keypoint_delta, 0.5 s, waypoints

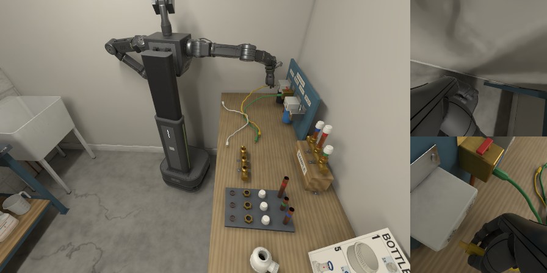R 498 722 1407, 29 81 51, -12 56 -82, 11, tips 12 29 104, 20 53 105, 3 54 105, -8 36 47, -18 35 42. L -372 756 1520, 86 28 -42, 3 -86 -51, 81, tips 13 10 103, 18 -89 104, 3 -90 105, -11 -90 102, -24 -88 86. Base. Camera 1723, -3 66 75, 100 5 0

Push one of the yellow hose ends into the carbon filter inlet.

R495498496499507491501494510t508530484i498485494m501484492r500499501l500500500 L498500498501500500501499501 B501499500
